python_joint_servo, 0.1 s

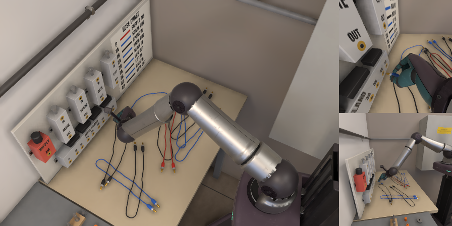R joints 22 70 13 74 77 -46 6, 699 -271 68, 64 -18 -75, -27 -96 0, 1, tips 17 36 124, 16 59 125, 7 45 63, -10 42 57, -22 41 52. Torso joints 792. Base. Camera 245 507 1280, 16 -57 -80, -96 -27 0
arm.servo_j([0.376, 1.218, 0.234, 1.292, 1.335, -0.808, 0.104])
arm.gripper.move(0.001)
arm.move_thumb(0.017, 0.036, 0.124)
arm.move_index(0.016, 0.059, 0.125)
arm.move_middle(0.007, 0.045, 0.063)
arm.move_ring(-0.010, 0.042, 0.057)
arm.move_little(-0.022, 0.041, 0.052)
torso.move(0.792)
base.move(0.000, 0.000, 0.000)

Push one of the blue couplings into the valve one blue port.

arm.gripper.move(0.000)
arm.move_thumb(0.018, 0.041, 0.123)
arm.move_index(0.017, 0.053, 0.123)
arm.move_middle(0.007, 0.045, 0.064)
arm.move_ring(-0.011, 0.043, 0.057)
